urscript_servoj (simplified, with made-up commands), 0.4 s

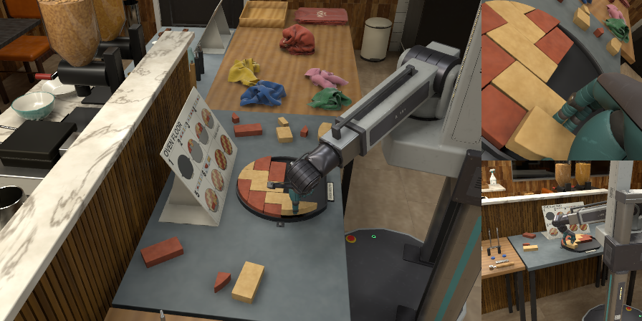R joints -59 74 54 -25 -101 137, 352 337 850, 0 0 -100, 23 -97 0, 35, tips 15 20 122, 24 70 123, 6 70 123, -8 29 64, -17 31 56. Torso joints 700. Base. Camera 131 1312 1745, 31 -75 -59, -93 -37 -2
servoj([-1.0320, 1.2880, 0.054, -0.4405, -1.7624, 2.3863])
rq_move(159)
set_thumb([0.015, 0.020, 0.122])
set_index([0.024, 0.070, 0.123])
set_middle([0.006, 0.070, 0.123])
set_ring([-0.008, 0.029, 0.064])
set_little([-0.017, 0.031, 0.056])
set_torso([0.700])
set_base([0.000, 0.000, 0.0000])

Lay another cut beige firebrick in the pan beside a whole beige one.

servoj([-1.0300, 1.2783, 0.055, -0.4402, -1.7526, 2.3887])
rq_move(198)
set_thumb([0.017, 0.044, 0.114])
set_index([0.023, 0.058, 0.120])
set_middle([0.006, 0.057, 0.118])
set_ring([-0.008, 0.029, 0.063])
set_little([-0.016, 0.031, 0.057])
set_base([0.000, 0.000, -0.0002])
